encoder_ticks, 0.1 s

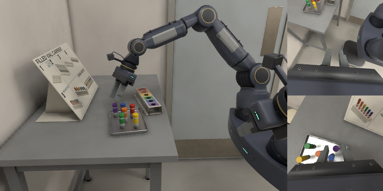R joints -10 43 0 69 -11 43 162, 671 -107 96, 43 25 -87, 50 -87 0, 37. L joints -3 -5 -37 104 20 85 66, 324 318 186, 17 -65 -74, -97 -26 0, 20. Torso joints 473. Base. Camera 562 744 448, -1 -93 -38, -100 2 -2
1936,2542,2045,2836,1921,2539,3887,37,2019,1988,1626,3227,2272,3010,2799,20,473,0,0,2048

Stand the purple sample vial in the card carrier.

1945,2556,2042,2852,1923,2509,3881,37,2019,1988,1626,3227,2272,3010,2799,20,473,0,0,2048
